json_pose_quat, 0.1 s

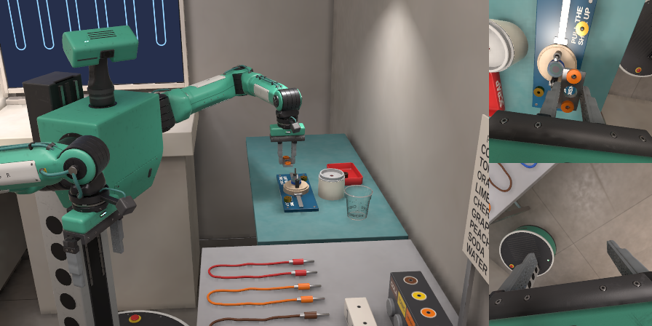R 424 -549 255, 0 0 -100, 0 -100 0, 110. L 493 363 121, 0 0 -100, -91 -42 0, 31. Base. Camera 1022 -1252 812, -36 85 -38, 92 38 -2
{"right": {"position": [0.424, -0.549, 0.255], "rotation": [0.000, -1.000, 0.001, 0.001], "gripper": 0.110}, "left": {"position": [0.493, 0.363, 0.121], "rotation": [0.000, 0.843, -0.537, -0.002], "gripper": 0.031}, "base": [0.000, 0.000, 0.000]}

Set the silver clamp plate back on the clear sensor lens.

{"left": {"position": [0.520, 0.367, 0.110], "rotation": [-0.002, 0.841, -0.542, -0.001], "gripper": 0.000}}
